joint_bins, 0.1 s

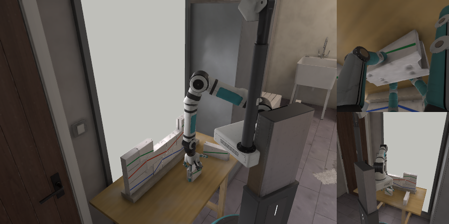R joints -50 60 118 -60 17 84, 337 230 79, 12 -25 -96, 90 44 0, 46, tips 0 -31 146, 108 -35 134, 17 26 145, -17 26 145, -110 -36 132. Torso joints 836. Base. Camera -742 904 1141, 81 -37 -45, -43 -90 -3

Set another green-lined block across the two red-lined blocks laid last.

128 128 128 128 128 128 49 128 128 128 127 129 129 128 128 128 128 128 128 130 129 130 128 128 128 128
